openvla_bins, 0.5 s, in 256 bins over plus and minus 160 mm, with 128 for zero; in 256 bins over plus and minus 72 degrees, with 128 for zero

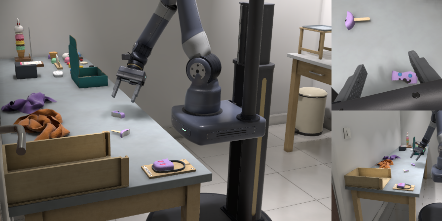R -168 -55 1718, -31 89 -33, -94 -24 22, 72. Base. Camera 1321, 1 -95 -31

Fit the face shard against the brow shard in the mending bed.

116 131 156 112 161 129 168 128 128 128
